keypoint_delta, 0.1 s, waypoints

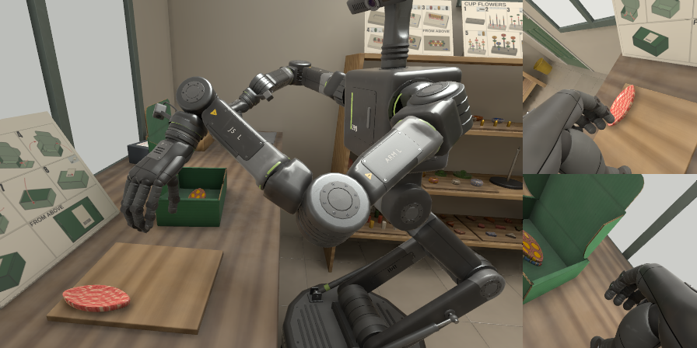R -118 236 977, -19 98 -10, -88 -21 -42, 50, tips 14 15 125, 21 79 125, 4 80 125, -12 80 122, -27 82 109. L -185 260 464, 0 100 -2, 59 1 80, 58, tips 15 -10 124, 21 -83 126, 4 -83 126, -12 -84 122, -27 -86 110. Base. Camera 1167, 1 35 94, 100 -4 0

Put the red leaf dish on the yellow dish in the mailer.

R500500500496499499504501502t500500500i500499500m500500500r500500500l500500500 L486500481489500504505499494t500501500i500501500m500501500r500500500l500500500 B500500500
